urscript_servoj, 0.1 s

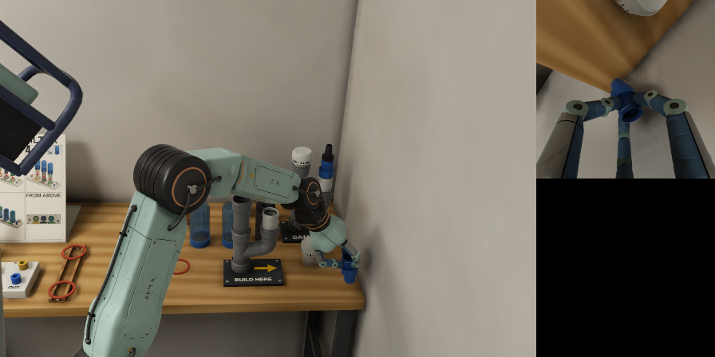R joints 29 11 99 -19 31 41, 491 -326 100, 30 -45 -84, 50 -67 54, 26, tips 0 -16 144, 21 9 146, -22 9 145. Torso joints 85. Base. Camera -528 -415 896, 83 24 -50, 30 -95 4
servoj([0.4998, 0.1865, 1.7341, -0.3266, 0.5356, 0.7202])
rq_move(209)
set_thumb([0.000, -0.016, 0.144])
set_index([0.021, 0.009, 0.146])
set_middle([-0.022, 0.009, 0.145])
set_torso([0.085])
set_base([0.000, 0.000, 0.0000])

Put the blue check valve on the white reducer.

servoj([0.4983, 0.1283, 1.6840, -0.2202, 0.6414, 0.5403])
rq_move(235)
set_thumb([0.000, -0.013, 0.143])
set_index([0.008, 0.004, 0.140])
set_middle([-0.009, 0.006, 0.141])
